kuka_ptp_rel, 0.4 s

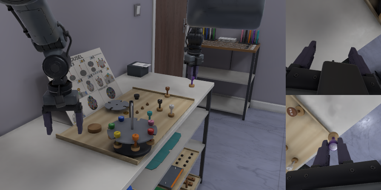R joints 64 101 -119 105 -35 -8 -51, 166 -578 956, 0 0 -100, -64 -77 0, 22. L joints 87 36 -122 103 -58 -10 88, 427 208 1001, 0 0 -100, -92 -40 0, 82. Torso joints 631. Base. Camera -46 821 1420, 31 -87 -38, -94 -34 0

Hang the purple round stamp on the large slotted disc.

R: PTP_REL {A1 -0.71, A2 -4.72, A3 3.53, A4 11.89, A5 -4.78, A6 -10.68, A7 12.76}
R: GRIP(1.3)
